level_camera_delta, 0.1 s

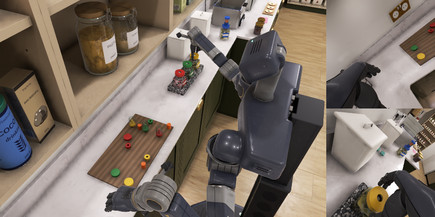R 203 916 1505, 0 100 0, 33 0 94, 65, tips 15 7 124, 24 87 126, 6 87 126, -10 41 58, -21 40 53. L -102 788 387, 0 100 0, 90 0 -44, 96, tips 15 12 123, 21 -106 124, 4 -106 125, -13 -107 122, -28 -104 102. Base. Camera 1047, 0 68 73, 100 0 0

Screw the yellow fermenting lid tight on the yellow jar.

R502500500499455500503t500499500i500502500m500502500r500501504l500500504 L501500500 B500500500
